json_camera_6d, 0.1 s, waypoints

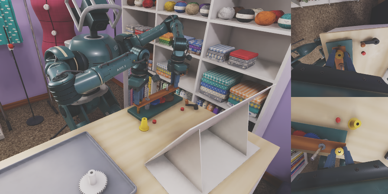R -31 13 825, -4 86 51, -40 45 -80, 25. L 153 -70 980, -5 87 50, 39 47 -79, 25. Base. Camera 520, 4 -86 -51
{"right": {"position": [-0.031, 0.013, 0.825], "rotation": [0.915, 0.238, -0.325, -0.401, 0.455, -0.795], "gripper": 0.025}, "left": {"position": [0.153, -0.070, 0.980], "rotation": [0.919, -0.151, 0.365, 0.391, 0.475, -0.789], "gripper": 0.025}, "base": [0.000, 0.000, 0.000]}

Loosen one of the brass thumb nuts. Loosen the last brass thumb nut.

{"right": {"position": [-0.031, 0.013, 0.825], "rotation": [0.996, 0.073, -0.059, -0.089, 0.510, -0.856], "gripper": 0.000}, "left": {"position": [0.152, -0.071, 0.980], "rotation": [0.752, -0.286, 0.594, 0.656, 0.409, -0.634], "gripper": 0.000}, "base": [0.000, 0.000, 0.000]}
